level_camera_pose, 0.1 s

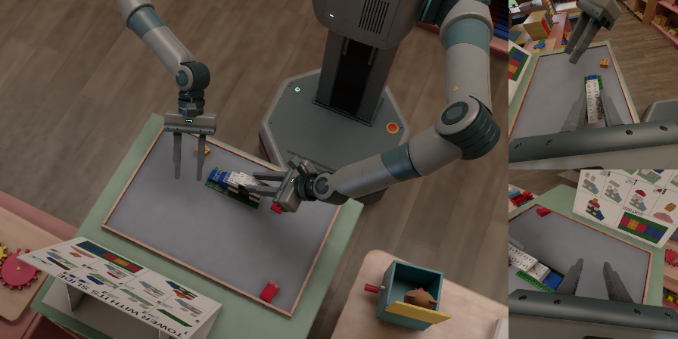R -156 1486 677, -6 68 -73, -100 0 9, 46. L 19 1485 654, -69 64 34, 44 0 90, 30. Base. Camera 2365, 1 91 42, 100 -1 0
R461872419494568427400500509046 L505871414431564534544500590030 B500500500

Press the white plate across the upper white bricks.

L503871414431564534544500590000
